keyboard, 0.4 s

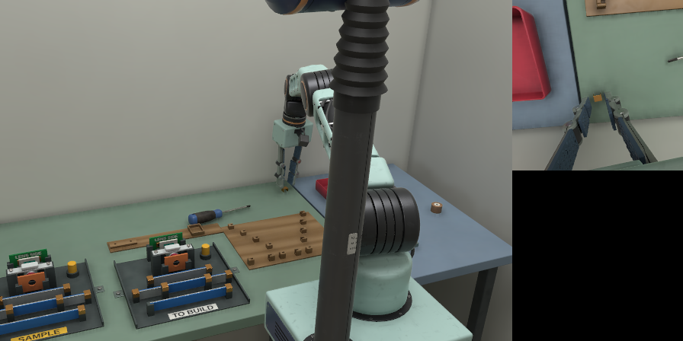R 109 762 1572, -6 99 9, -84 0 -54, 28. Base. Camera 803, 1 43 90, 100 -3 0

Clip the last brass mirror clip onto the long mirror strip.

> a1 f13 e3
